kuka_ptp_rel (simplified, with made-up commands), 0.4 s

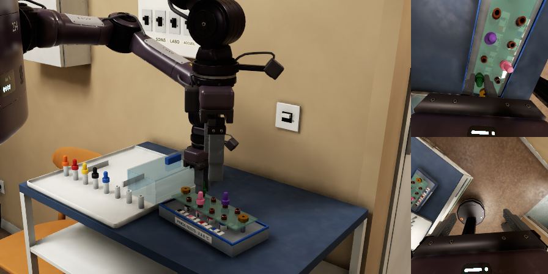R joints 135 33 -130 99 -72 35 148, 505 -200 355, 0 0 -100, 0 -100 0, 110. L joints 84 46 -109 82 -67 -1 85, 517 286 84, 0 0 -100, -66 -75 0, 20. Torso joints 891. Base. Camera 452 -897 620, 6 95 -31, 100 -5 2

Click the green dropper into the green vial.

R: PTP_REL {A1 -0.37, A2 -0.54, A3 -0.12, A4 -0.85, A5 0.07, A6 0.24, A7 -0.31}
L: PTP_REL {A1 -1.12, A2 -0.85, A3 -0.25, A4 -1.84, A5 1.03, A6 0.14, A7 -0.83}
L: GRIP(0.1)
